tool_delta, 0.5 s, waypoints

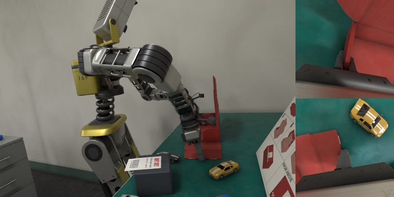R 161 365 682, 20 97 -12, -28 -6 -96, 0. L 282 355 1066, 50 86 -14, -27 0 -96, 10. Base. Camera 379, -2 16 99, 99 13 0

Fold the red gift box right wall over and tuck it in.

R508489471514500503500 L491498509500503500499 B500500500
